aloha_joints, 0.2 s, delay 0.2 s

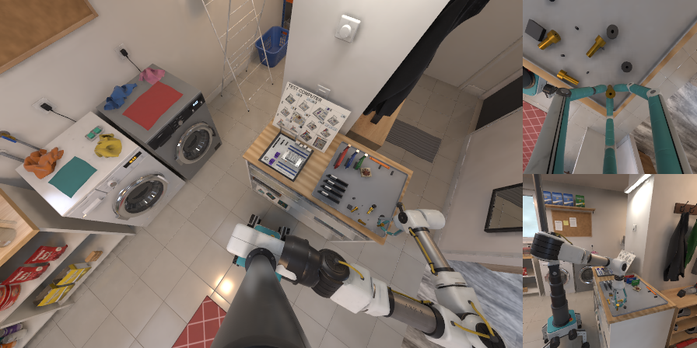R joints 53 97 -74 114 85 -68 114, 362 -582 43, 1 0 -100, -10 -100 -1, 17, tips 0 -14 200, 13 8 200, -14 8 200. Torso joints 422. Base. Camera 34 8 1061, 34 14 -93, 37 -93 -1
[0.920, 1.700, -1.289, 1.994, 1.481, -1.185, 1.994, 0.10, 0.000, -0.014, 0.200, 0.013, 0.008, 0.200, -0.014, 0.008, 0.200, 0.422, 0.000, 0.000, 0.000]

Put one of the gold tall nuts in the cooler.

[0.920, 1.700, -1.289, 1.994, 1.481, -1.185, 1.994, 0.00, 0.000, 0.001, 0.194, -0.005, -0.003, 0.192, 0.005, -0.003, 0.191, 0.422, 0.000, 0.000, 0.000]
